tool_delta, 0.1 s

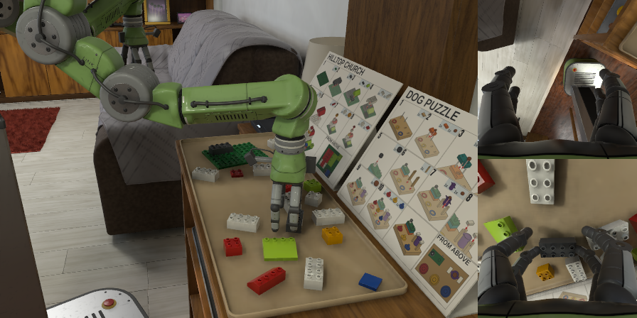R 101 487 808, 1 100 0, 20 0 98, 76, tips 19 -46 146, 18 46 146, -18 38 148, -18 -37 147. L -332 334 1442, 0 100 0, 56 0 -83, 126, tips 18 74 147, 18 -74 147, -18 -74 147, -18 74 147. Base. Camera 523, 0 41 91, 100 0 0

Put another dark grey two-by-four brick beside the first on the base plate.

R511518477500500485501t500501500i500500500m500487499r500514498 L500500500500500500500 B500500500
